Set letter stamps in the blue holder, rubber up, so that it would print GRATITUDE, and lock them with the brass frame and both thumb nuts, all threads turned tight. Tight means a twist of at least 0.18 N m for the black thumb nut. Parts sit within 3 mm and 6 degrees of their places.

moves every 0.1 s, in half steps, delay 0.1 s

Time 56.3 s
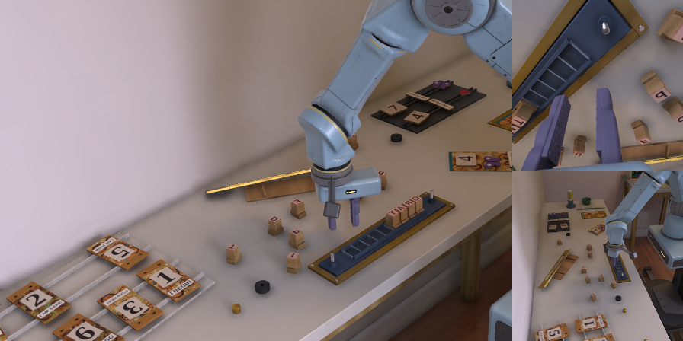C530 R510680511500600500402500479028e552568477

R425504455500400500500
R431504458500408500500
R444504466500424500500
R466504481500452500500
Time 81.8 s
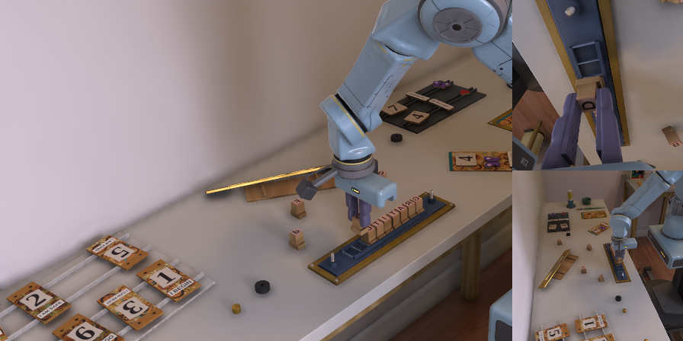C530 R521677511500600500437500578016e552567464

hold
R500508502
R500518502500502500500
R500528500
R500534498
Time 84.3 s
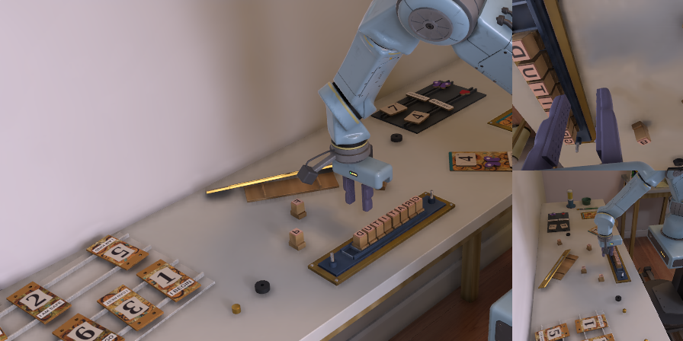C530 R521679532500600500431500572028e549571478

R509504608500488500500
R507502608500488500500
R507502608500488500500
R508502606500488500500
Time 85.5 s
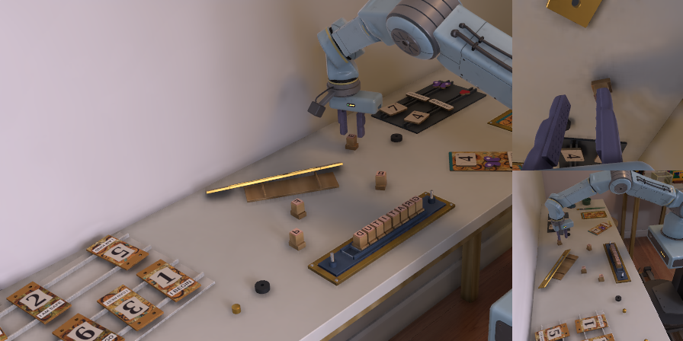C530 R526681602500600499414500551028e554598530

R501500520
hold
hold
hold
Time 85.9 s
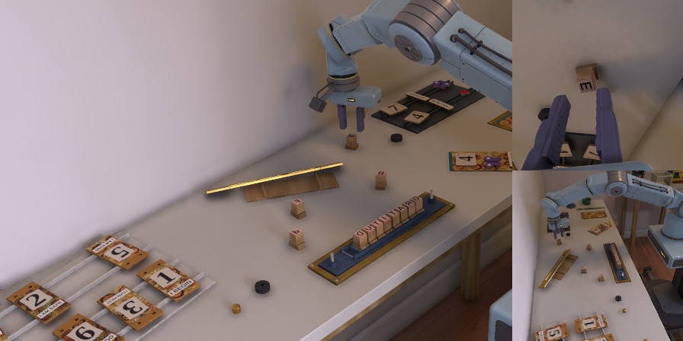C530 R526681606500600500413500549028e556602535

hold
R500504500
R500508498500502500500
R500516498
R498524500500502500500
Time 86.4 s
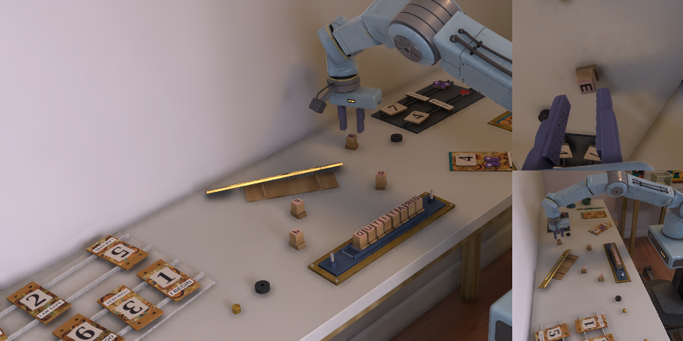C530 R526682606500600500413500550028e556603535

R500526500
R502524500
R504514499
R502506498500500500472
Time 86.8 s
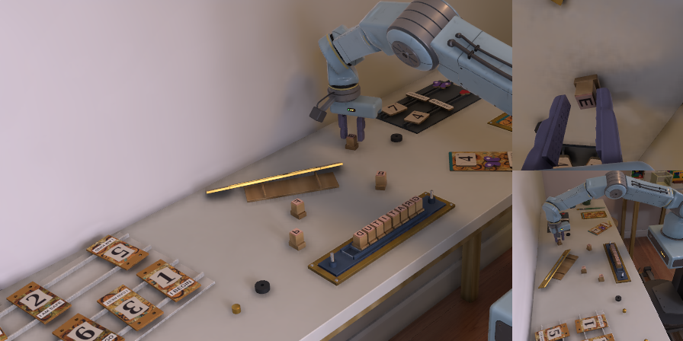C530 R527687606500600500414500550028e555605536

R502500498
hold
hold
hold
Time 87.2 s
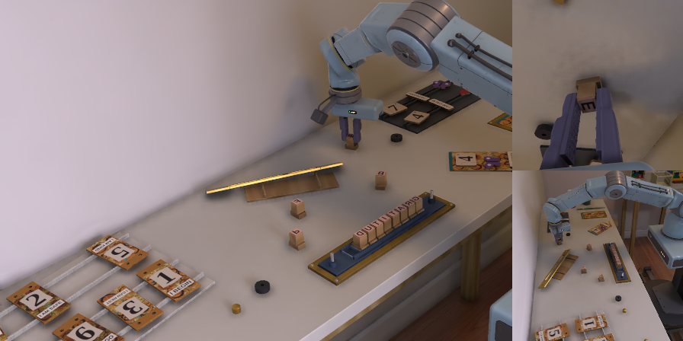C530 R527688605500600500414500550016e555605536

hold
R500498500
R500488500
R500472500
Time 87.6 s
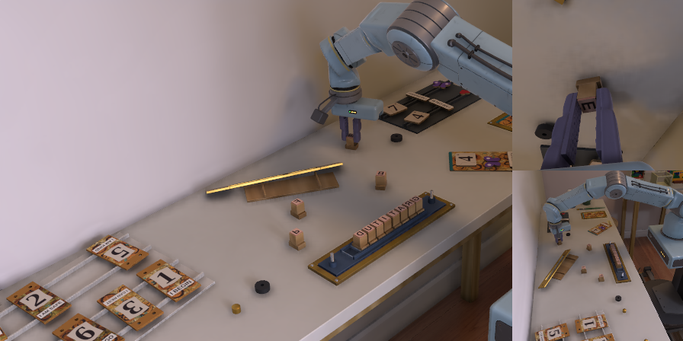C530 R527688605500600500414500550016e555605536

R498446498500498500500
R497432492500492500500e503464480
R495448465500472500500
R491476434500450500500
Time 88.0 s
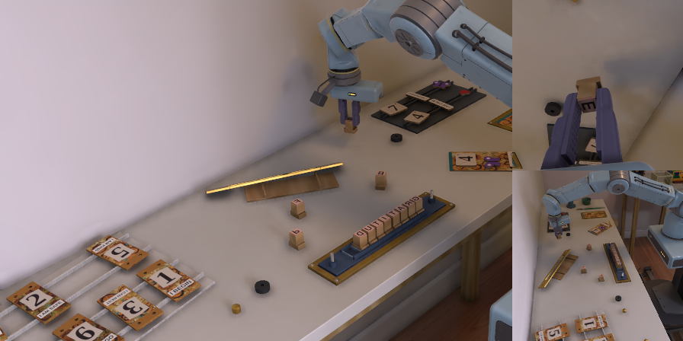C530 R527676604500600500411500546016e556599533

R489490406500430500500
R487498389500414498500
R486500383500408498500
R486500379498406498500
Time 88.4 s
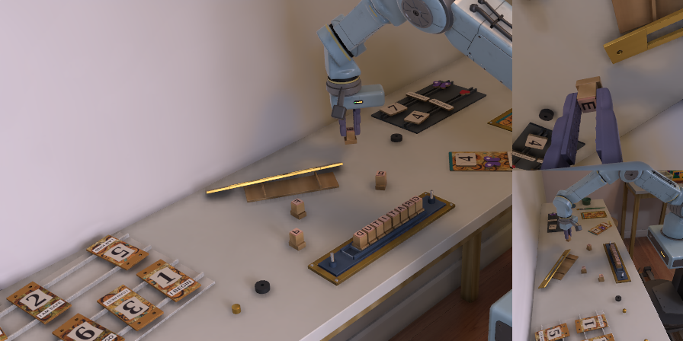C530 R524674583500600501400500490016e557584522

R488500379498408498500
R488500379500408500500
R490500382500406500500
R492500384498408500500
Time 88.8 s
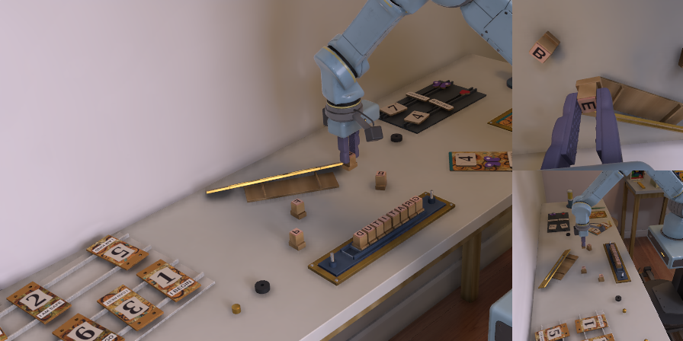C530 R522674556500600501431500428016e561571510

R492500384498408500500
R492498386500408500500
R492500386500408500500
R493500390500410498500
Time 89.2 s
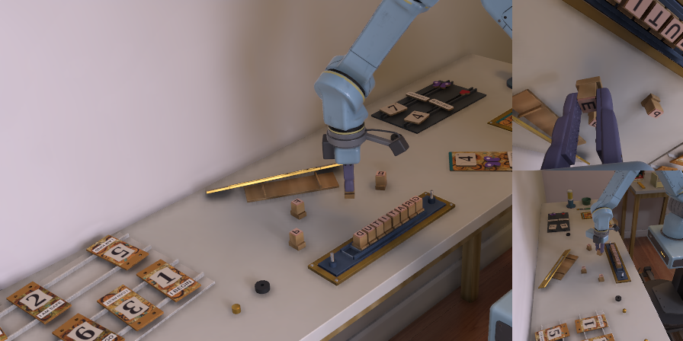C530 R520674530500600500495500400016e566563502

R493500392500412500500
R493500402500420500500
R495504431498442500500
R497508461498466500500
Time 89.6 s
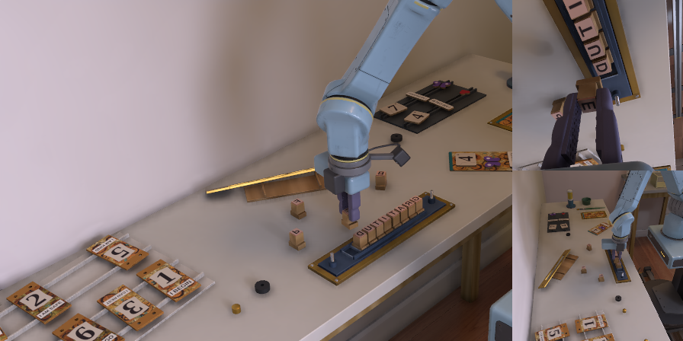C530 R519675508500600501556501417016e568559495

R500512486500486500500
R499512496
hold
R500502502
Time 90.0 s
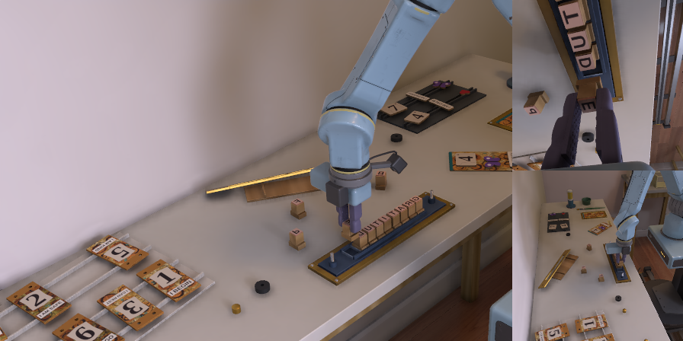C530 R519677505500600500564500423016e566560495

hold
hold
R502508500500502500500
R504516501
R502528500
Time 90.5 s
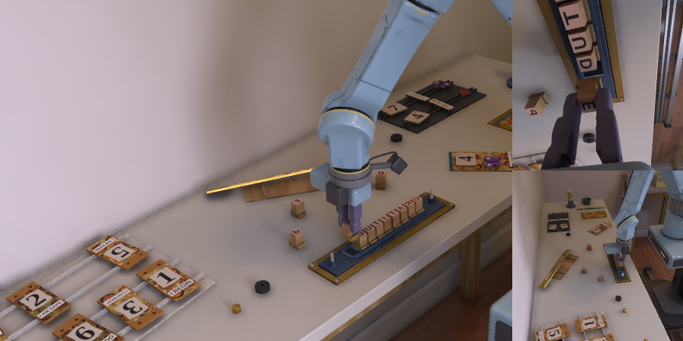C530 R519678505500600500563500423016e566560495

R500534500
R500530500
R502522500
R500514500
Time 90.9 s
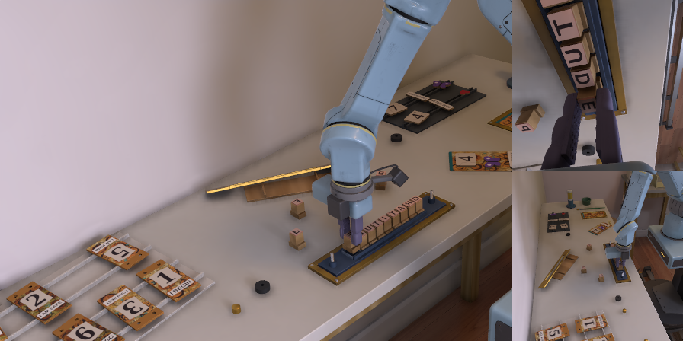C530 R519684505500600500563500422016e562564496

R500508500
hold
hold
R500504500500500500512
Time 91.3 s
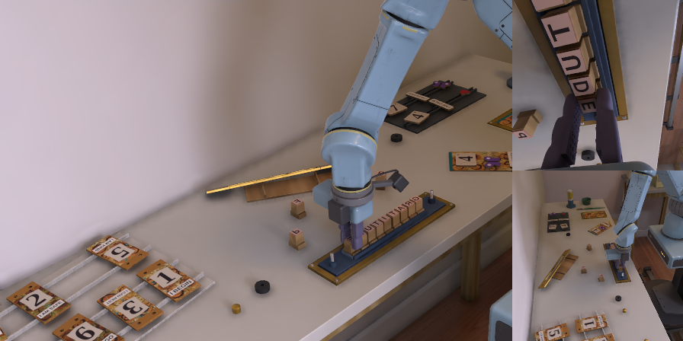C530 R519686505500600500563500422016e561565496

hold
hold
hold
R502492500
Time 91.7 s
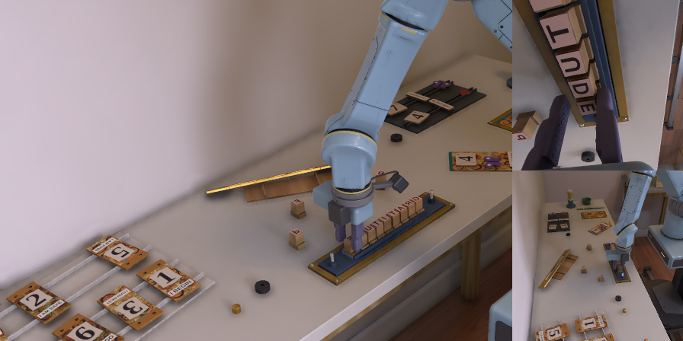C530 R519686505500600500563500422028e561565497

R502480498
R500472500500502500500e516484488
R495468509e517484492
R483474532500506500540
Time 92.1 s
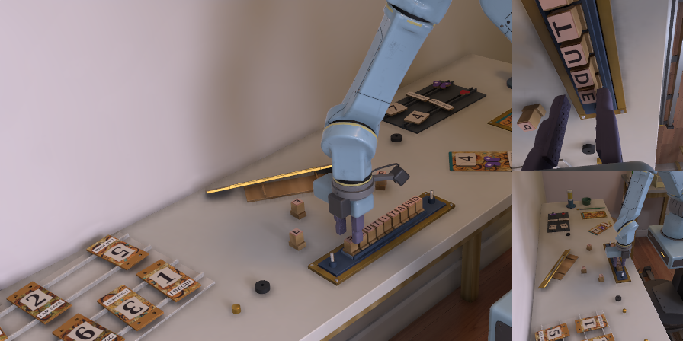C530 R519682505500600500562501422028e563563495

R469488562500514500540
R456500585500518500540
R451504594498520500532
R450502602500522500500
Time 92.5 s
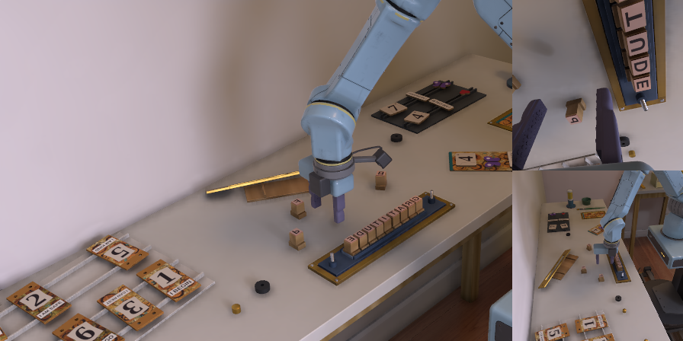C530 R512679519500600500554500416060e562565500

R449502604500522500500
R447502604500522500500
R447504604500522500500
R448504602502522500500
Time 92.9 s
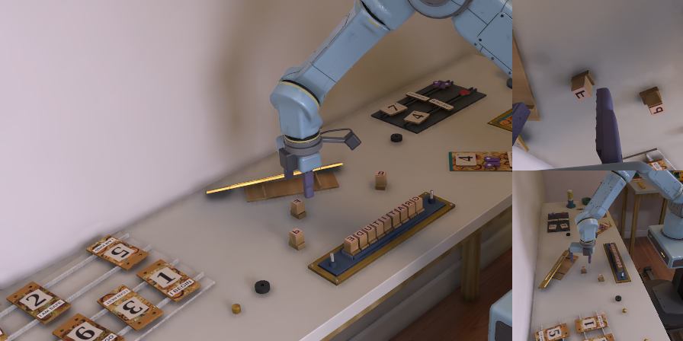C530 R500680542500600499539499408072e557576512

R450502602502522500500
R456502587500518500500
R467502562500512502500
R481500538502508502500
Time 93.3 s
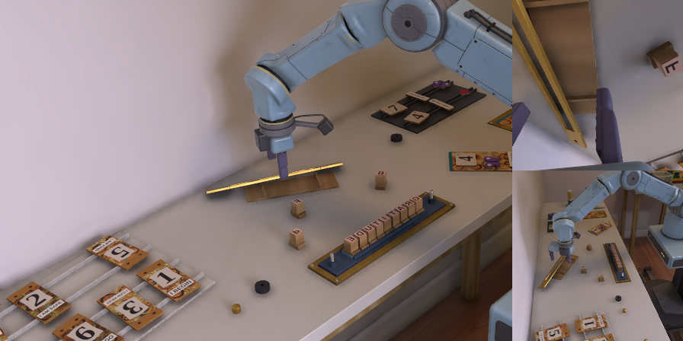C530 R490680562501600499525499403072e551591521

R492498517
hold
R498500500
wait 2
R499500506494500497472
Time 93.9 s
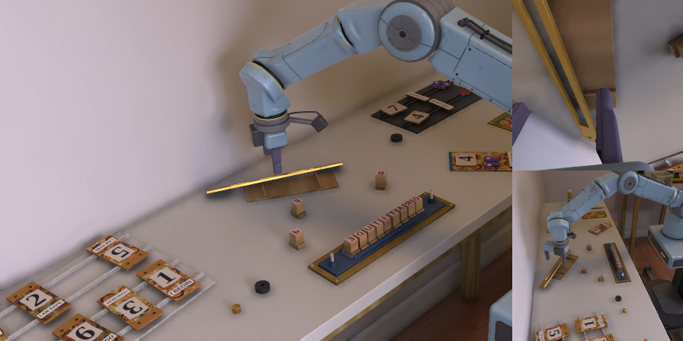C530 R488680566500600500522500403072e550596523

R498500514488500496500
R494504525480502495500
R494508527476502495500
R497524520482502498500
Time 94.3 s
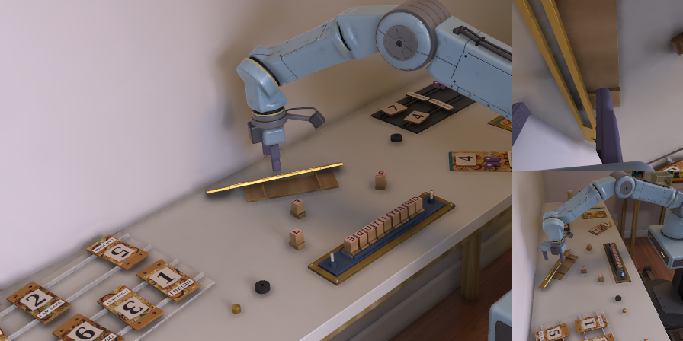C530 R487680569502600492522491403072e549603528

R499534506
R500532500
R498524500
R500518500
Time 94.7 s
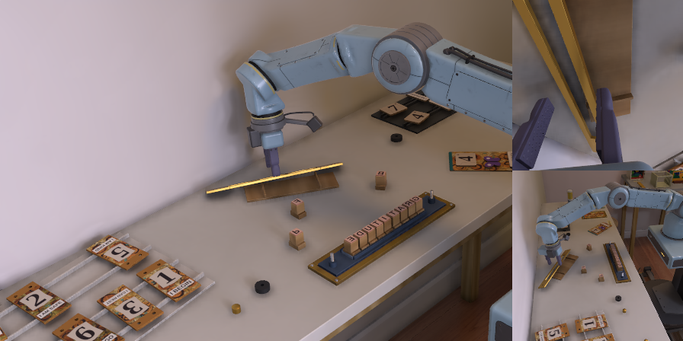C530 R487686571503599484521483404044e548614532

R500512498
R500512498
R500512500
R500510502
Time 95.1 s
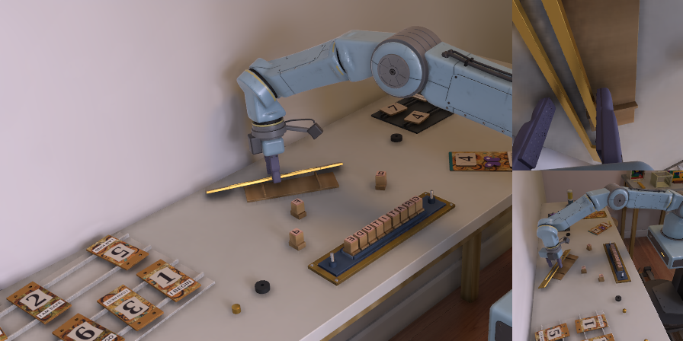C530 R487690571503599484521484404044e547615532

R499504504500500500460
R500502502500500500460
R500502502500500500460
R500500500500500500462
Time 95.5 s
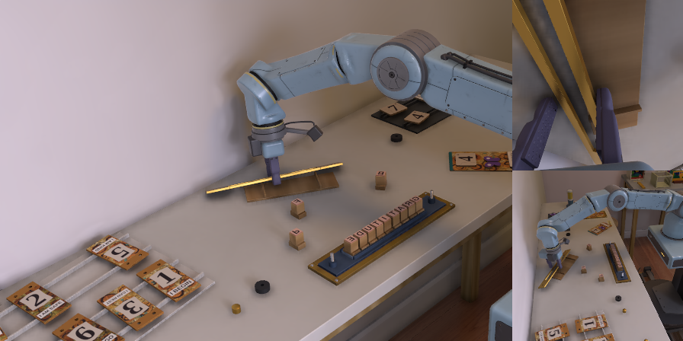C530 R487691571503599484521484404038e547616532

hold
hold
hold
R500494500
R500484500
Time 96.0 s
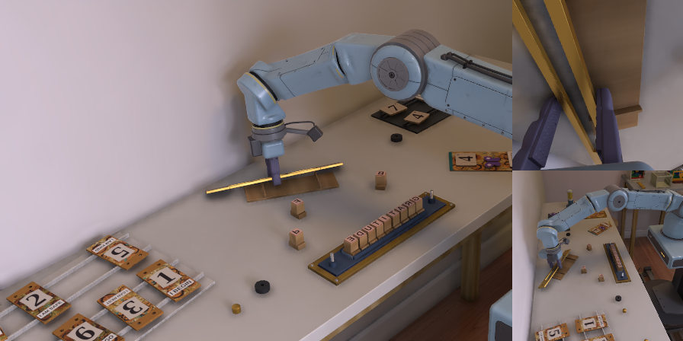C530 R487691571503599484521484404037e547616532

R500464500
R500446500
R500440500
R502450498
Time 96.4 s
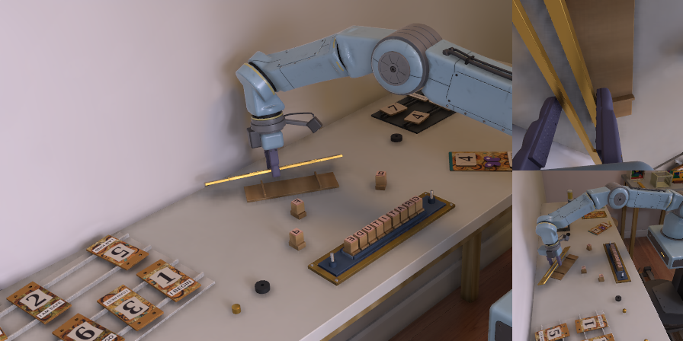C530 R487684571503599484521484404037e548613532

R509470491502496502500
R519488480504494503500
R529496468507492505500
R536500459509492505500
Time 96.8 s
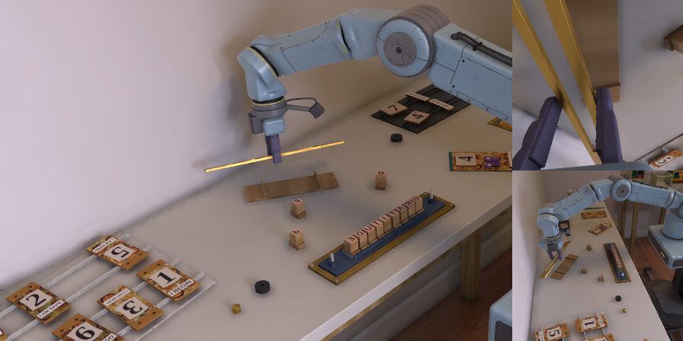C530 R489677569502599485523485404037e550604530

R539498455509490505500
R543498449511488508500e529420464
R550500442513486508500e532420458
R557500435513486508500e534424456
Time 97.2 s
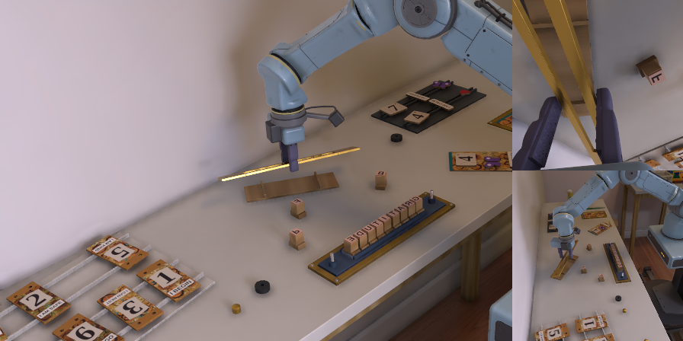C530 R497678560498600493531493405037e557586524

R564500430515484508500
R569500425517482508500
R572500419519480509500
R576504416519480507500
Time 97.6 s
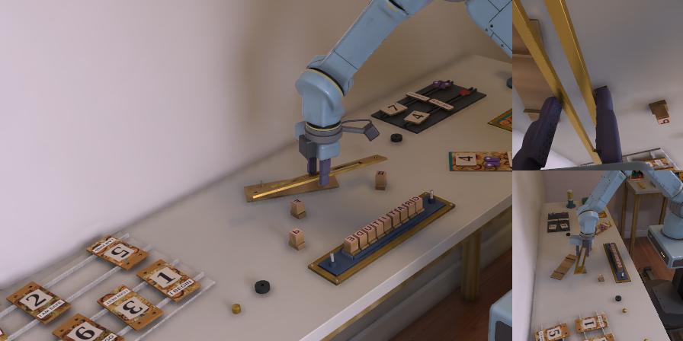C530 R511678545492600504542507410037e565569513

R574502417519480507500
R572502419519480507500
R567502426518482504500
R555502439516486504500
